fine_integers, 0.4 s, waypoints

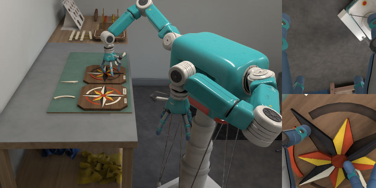R 246 -597 49, -10 4 -99, 91 -40 -10, 72, tips 0 -43 123, 96 0 109, 0 43 123, -96 0 108. L 405 206 199, 0 0 -100, 0 -100 0, 126, tips 0 73 123, 73 0 123, 0 -73 123, -73 0 123. Base. Camera 972 802 793, -49 -71 -50, -84 54 5
24570,-59678,4854,-25531,-16734,875,7201,0,-4253,12310,9583,0,10863,0,4288,12328,-9602,0,10846,40460,20571,19860,-31415,-2,24,12610,0,7273,12312,7280,0,12308,0,-7279,12308,-7279,0,12309,0,0,0

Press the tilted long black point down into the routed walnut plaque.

26272,-59109,5640,-25735,-16863,662,7211,0,-4273,12313,9542,0,10908,0,4240,12271,-9575,0,10880,40477,20571,19851,-31416,-3,15,12610,0,7274,12311,7281,0,12308,0,-7281,12308,-7280,0,12308,26,1,-3
